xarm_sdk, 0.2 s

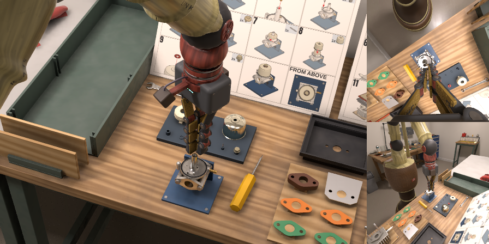R 568 -179 111, 1 -1 -100, 58 81 0, 2. Base. Camera -183 -324 947, 68 16 -71, 25 -97 2
arm.set_servo_cartesian([568.1, -179.3, 111.1, -180.0, 0.6, 144.5])
arm.set_gripper_position(12)
base.move(0.0, 0.0, 0.0)

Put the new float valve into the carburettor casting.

arm.set_servo_cartesian([564.5, -179.8, 97.0, -179.9, 0.4, 144.2])
arm.set_gripper_position(3)
base.move(-0.1, -0.1, 0.0)
